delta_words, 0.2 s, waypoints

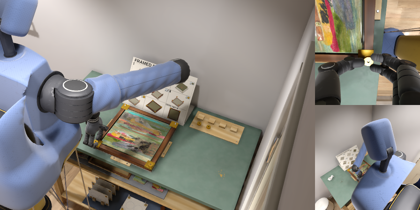R -266 1523 1257, 0 100 -1, -46 -1 -89, 13, tips 0 -18 158, 15 17 160, -15 17 161. Base. Camera 1571, 3 70 72, 100 -5 0

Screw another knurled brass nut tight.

R right 2 away 1 cw 25 close 13t500504498i500494497m500493497 B500500500
